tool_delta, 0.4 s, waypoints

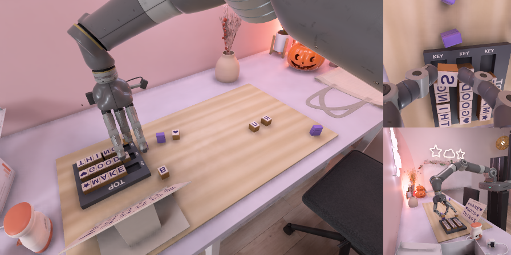R -225 420 461, 6 99 -13, 42 -14 -90, 24, tips 0 -24 176, 30 107 170, 0 23 178, -30 107 170. Base. Camera 510, -3 66 75, 100 5 0

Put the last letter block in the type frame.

R491492510501501491485t500504499i500500500m500495498r500501500 B500500500
